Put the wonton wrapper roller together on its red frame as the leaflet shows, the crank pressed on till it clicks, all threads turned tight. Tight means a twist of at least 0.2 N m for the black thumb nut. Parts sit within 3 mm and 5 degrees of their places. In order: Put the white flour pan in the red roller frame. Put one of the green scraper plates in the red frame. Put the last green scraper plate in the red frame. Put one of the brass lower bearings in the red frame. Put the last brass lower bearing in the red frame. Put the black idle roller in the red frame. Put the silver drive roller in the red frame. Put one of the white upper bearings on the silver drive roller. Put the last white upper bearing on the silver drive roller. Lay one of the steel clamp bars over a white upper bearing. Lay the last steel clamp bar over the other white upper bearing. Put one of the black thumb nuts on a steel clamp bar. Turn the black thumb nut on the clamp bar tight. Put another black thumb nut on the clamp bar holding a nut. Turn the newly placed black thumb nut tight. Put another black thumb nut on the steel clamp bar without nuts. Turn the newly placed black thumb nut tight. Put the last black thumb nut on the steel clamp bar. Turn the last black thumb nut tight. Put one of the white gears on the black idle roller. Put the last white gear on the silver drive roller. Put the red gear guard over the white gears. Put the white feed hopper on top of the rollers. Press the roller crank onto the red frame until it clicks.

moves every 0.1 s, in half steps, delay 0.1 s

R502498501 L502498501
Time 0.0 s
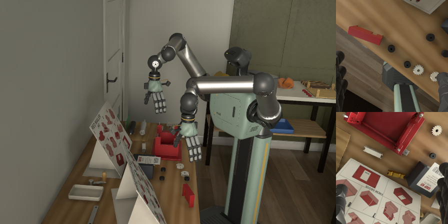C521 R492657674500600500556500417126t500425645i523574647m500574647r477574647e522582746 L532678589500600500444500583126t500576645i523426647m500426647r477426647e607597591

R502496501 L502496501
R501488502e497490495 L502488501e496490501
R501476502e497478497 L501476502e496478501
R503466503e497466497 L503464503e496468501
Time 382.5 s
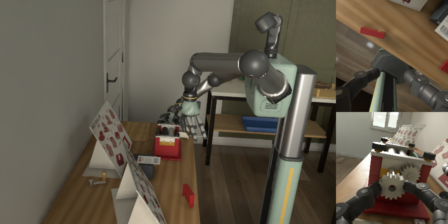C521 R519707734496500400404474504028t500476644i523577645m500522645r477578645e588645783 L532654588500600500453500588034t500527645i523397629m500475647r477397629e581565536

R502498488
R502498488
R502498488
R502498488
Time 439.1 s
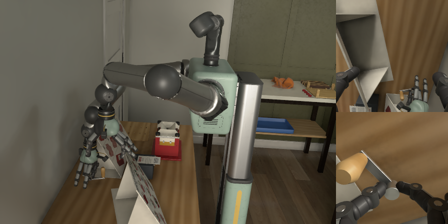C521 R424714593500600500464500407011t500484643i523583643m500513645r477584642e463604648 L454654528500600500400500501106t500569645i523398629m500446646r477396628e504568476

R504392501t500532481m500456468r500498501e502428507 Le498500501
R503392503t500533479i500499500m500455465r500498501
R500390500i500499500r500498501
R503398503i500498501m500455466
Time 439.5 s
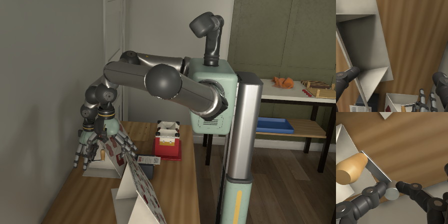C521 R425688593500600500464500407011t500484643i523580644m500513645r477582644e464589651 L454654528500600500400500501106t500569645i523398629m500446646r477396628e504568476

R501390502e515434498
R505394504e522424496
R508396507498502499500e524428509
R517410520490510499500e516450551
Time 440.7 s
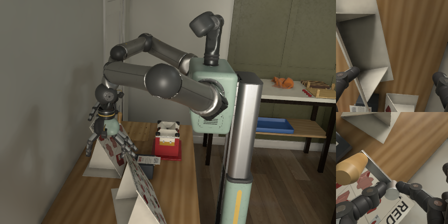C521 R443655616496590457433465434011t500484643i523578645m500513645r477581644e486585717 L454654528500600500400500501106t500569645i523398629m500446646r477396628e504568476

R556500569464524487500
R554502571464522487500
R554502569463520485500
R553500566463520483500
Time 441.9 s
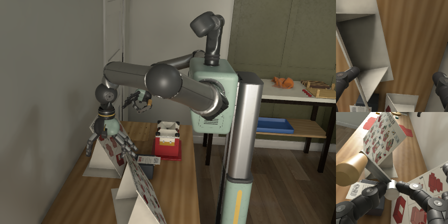C521 R477656660492533406403475500011t500484643i523578645m500513645r477581644e560605747 L455654528500600500400500501106t500569645i523398629m500446646r477396628e504568476

R461506532463506476500
R436520512466504475500
R441542503470502476500
R463562499476502482500
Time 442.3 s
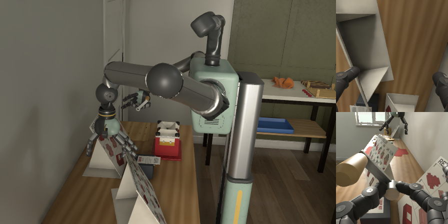C521 R469658667492508401400494507011t500484643i523578645m500513645r477581644e546608747 L454654529500600500400500501106t500569645i523398629m500446646r477396628e504568476

R486580498486502492500
R503586497
R506576495
R503552497
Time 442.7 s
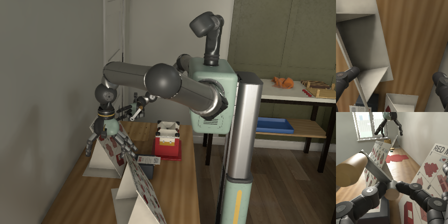C521 R466676667492499400400500508011t500484643i523578645m500513645r477581644e531615745 L454654529500600500400500501106t500569645i523398629m500446646r477396628e504568476

R501524498
hold
hold
hold
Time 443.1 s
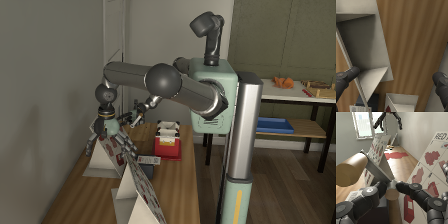C521 R466681667492499400400500508011t500484643i523578645m500513645r477581644e529617744 L454654528500600500400500501106t500569645i523398629m500446646r477396628e504568476

hold
hold
R501498496
hold
R501498496
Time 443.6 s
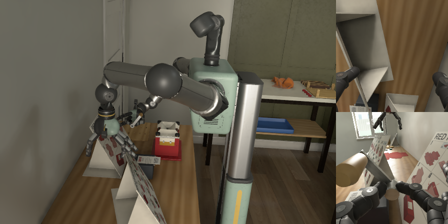C521 R466681667492499400400500508011t500484643i523578645m500513645r477581644e529617744 L454654528500600500400500501106t500569645i523398629m500446646r477396628e504568476

hold
hold
hold
B498497500
B493491500
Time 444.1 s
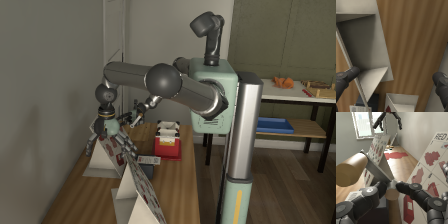C521 R465681666492500400400500508011t500484643i523578645m500513645r477581644e529617744 L454654529500600500400500501106t500569645i523398629m500446646r477396628e504568477

B487482499
B480473499
B474465498
R506498508 B470459498
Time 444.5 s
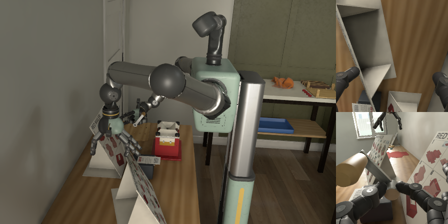C521 R472681674491500400400500509011t500484643i523578645m500513645r477581644e538617755 L461655537500600501400500501106t500569645i523398629m500446646r477396628e512568487

B466454498
B464451498
B462448498
B462448498
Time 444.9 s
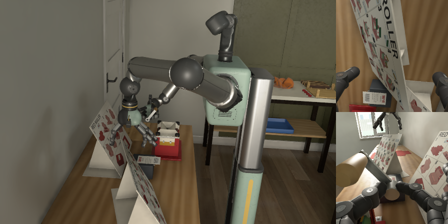C521 R491681700491499400400500509011t500484643i523578645m500513645r477581644e555617777 L478654562500600500400500502106t500569645i523398629m500446646r477396628e528568509

B461447497
B462449497
B464451498
B468457498
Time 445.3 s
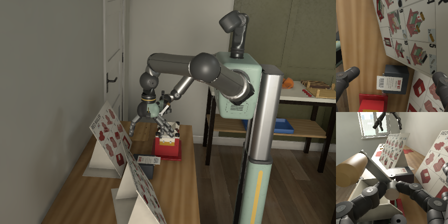C521 R507681720490499401401500510011t500484643i523578645m500513645r477581644e573617799 L493654582500600500400500503106t500569645i523398629m500446646r477396628e544568532

B472462498
B477469499
B483477499
B490485499
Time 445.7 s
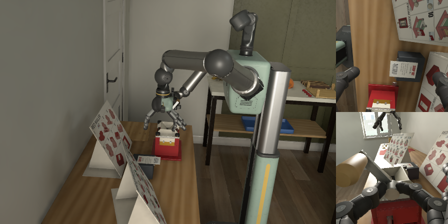C521 R519681736489499401401500511011t500484643i523578645m500513645r477581644e585617813 L505654598500600500400500503106t500569645i523398629m500446646r477396628e554568546

B496494500
hold
hold
hold
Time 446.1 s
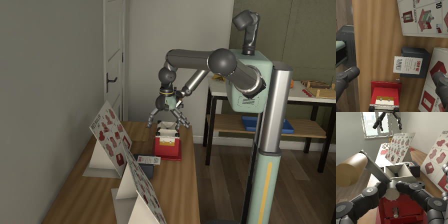C521 R520681738489499401401500511011t500484643i523578645m500513645r477581644e586617814 L506655600500600500400500503106t500569645i523398629m500446646r477396628e555568547

hold
hold
hold
hold
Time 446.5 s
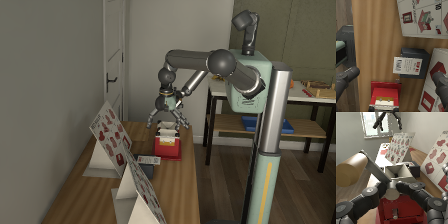C521 R521681738489499401401500511011t500484643i523578645m500513645r477581644e586617814 L507654600500600500400500503106t500569645i523398629m500446646r477396628e555568547

hold
R501522504
R500550513
R499570518
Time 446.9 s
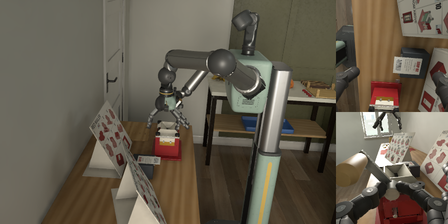C521 R521685739489500401401500511011t500484643i523578645m500513645r477581644e584621813 L507654600500600500400500503106t500569645i523397629m500446646r477396628e555568547

R497580518e484568478
R497582510500498500500e491574474
R499572498
R500546479
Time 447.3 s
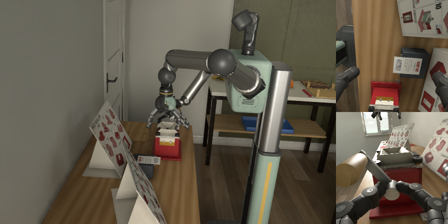C521 R519702742490499400400500510011t500484643i523578645m500513645r477581644e581636808 L507654600500600500400500503106t500569645i523398629m500446646r477396628e555568547

R500520466
R501504475
hold
hold
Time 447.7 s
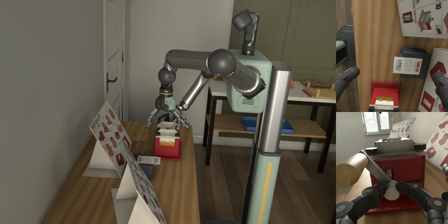C521 R519707737490499400400500510011t500484643i523578645m500513645r477581644e579638806 L507654600500600500400500503106t500569645i523398629m500446646r477396628e555568547

hold
R501494496507494504500
R501492496512490510500
R499490496513490512500
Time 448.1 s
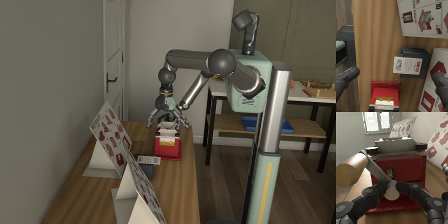C521 R519706737493502400400497507011t500484643i523578645m500513645r477581644e576634807 L507654600500600500400500503106t500569645i523397629m500446646r477396628e555568547

R503492497510490509500
R502494499507494506500
hold
hold
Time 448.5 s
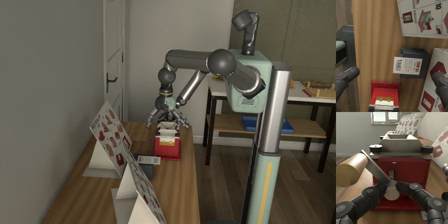C521 R519705736498508400400491501011t500484643i523578645m500513645r477581644e574630807 L507654600500600500400500503106t500569645i523398629m500446646r477396628e555568547

hold
hold
hold
R502498494498500499500
R503498490
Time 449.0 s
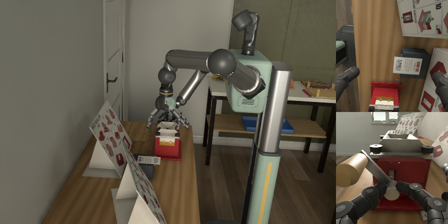C521 R519705736498508400400491501011t500484643i523578645m500513645r477581644e574630807 L507654600500600500400500503106t500569645i523398629m500446646r477396628e555568547

R502498488
R500498485
R502498486
R502498488
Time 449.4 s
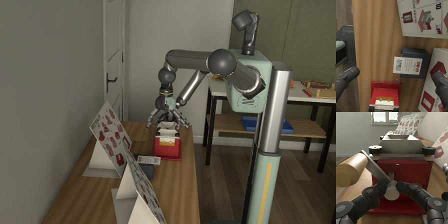C521 R519705734498507400400492501011t500484643i523578645m500513645r477581644e573630807 L507654600500600500400500503106t500569645i523398629m500446646r477396628e555568547

R502498488
R503498489
R503498489
R502498488t500533479m500456467r500499500
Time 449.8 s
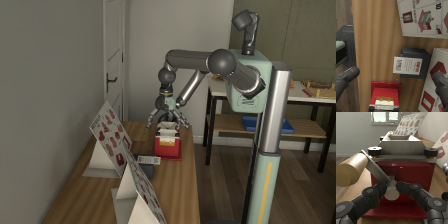C521 R519705731498507400400491501011t500484643i523578645m500513645r477581644e573630807 L507654600500600500400500503106t500569645i523398629m500446646r477396628e555568547

R500498487
R500498492
Rr500497501
hold
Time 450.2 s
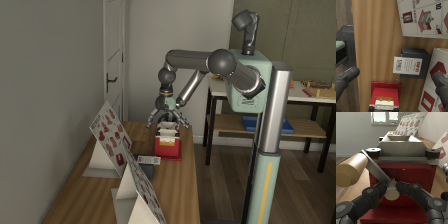C521 R519705730498507400400492501011t500484643i523578645m500513645r477580644e572630806 L507654600500600500400500503106t500569645i523398629m500446646r477396628e555568547

hold
R503498497
R502498492
R501498490
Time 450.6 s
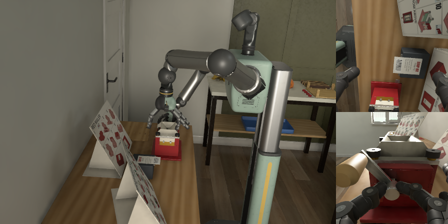C521 R519705729498507400400492501011t500484643i523578645m500513645r477578645e572630806 L507654600500600500400500503106t500569645i523398629m500446646r477396628e555568547

R502498488
R502498488
R502498486
R501498482498500499500
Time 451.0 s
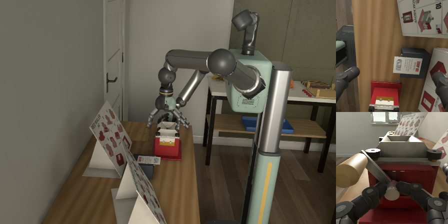C521 R519705728498507400400492502011t500485643i523578645m500513644r477578645e572630806 L507654601500600500400500503106t500569645i523398629m500446646r477396628e555568547

R503498478
R502498473
R500498471t500532481m500454465
R501498469
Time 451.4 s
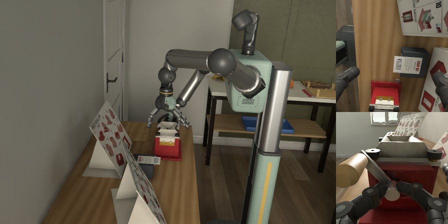C521 R519705728498507400400492502010t500485643i523578645m500513644r477578645e572631806 L507654601500600500400500503106t500569645i523398629m500446646r477396628e555568547

R501498496500500500500
hold
hold
hold
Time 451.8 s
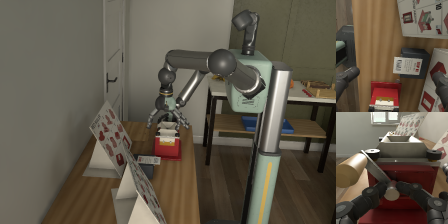C521 R519705728498507400400492501010t500484643i523578645m500513644r477578645e572631806 L507654600500600500400500503106t500569645i523398629m500446646r477396628e555568547

hold
hold
R503498497
R502498501
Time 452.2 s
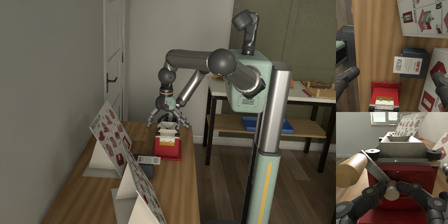C521 R519705728498507400400492502010t500484643i523578645m500513644r477578645e572631806 L507654600500600500400500503106t500569645i523398629m500446646r477396628e555568547

R503500505
R503500509
R503500511
R502500509
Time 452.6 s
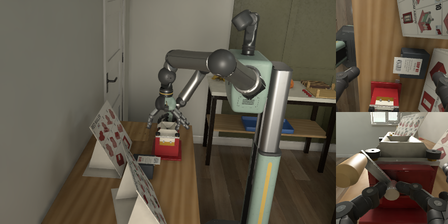C521 R519705729498507400400492502010t500484643i523578645m500512644r477578645e572631806 L507654600500600500400500503106t500569645i523398629m500446646r477396628e555568547

hold
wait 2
R502498501
R502498499
R503496497
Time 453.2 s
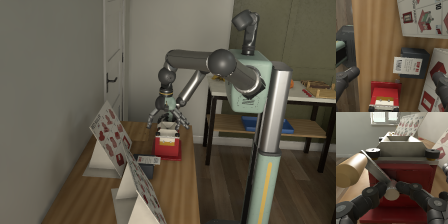C521 R519705729498507400400492502010t500484643i523578645m500512644r477578645e573631807 L507654600500600500400500503106t500569645i523398629m500446646r477396628e555568547

hold
R502496494
hold
hold
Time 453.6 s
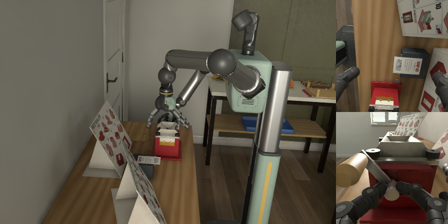C521 R519705729498507400400492502010t500484643i523578645m500512644r477578645e572630807 L507654600500600500400500503106t500569645i523398629m500446646r477396628e555568547

R502498499t500531481i500499500m500458469
Rt500526486i500498501m500464477r500497501
Rt500520490i500498501m500470482
Rt500522489i500499500m500468480r500499501
